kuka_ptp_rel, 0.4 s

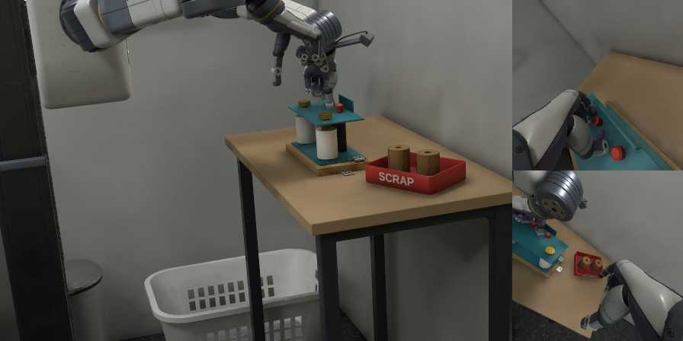R joints 114 64 -107 136 -115 75 -103, 452 -210 246, -1 -1 -100, 100 1 -1, 58, tips 14 -3 125, 15 96 126, 7 44 74, -10 40 66, -22 39 59. L joints 88 6 -103 73 69 -106 140, 593 58 113, 0 0 -100, -27 -96 1, 16, tips 17 -25 107, 17 -69 108, 6 -43 74, -10 -41 66, -21 -39 59. Torso joints 699. Base. Camera -4 -1795 540, 21 94 -28, 97 -24 -8

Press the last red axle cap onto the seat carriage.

R: GRIP(58.1)
L: PTP_REL {A1 -0.08, A2 -0.34, A3 -0.14, A4 -0.35, A5 0.06, A6 -0.50, A7 0.38}
L: GRIP(9.0)
L: SET_thumb({thumb_x 1.1, thumb_y -5.4, thumb_z 0.1})
L: SET_index({index_x 0.3, index_y 6.6, index_z 0.0})
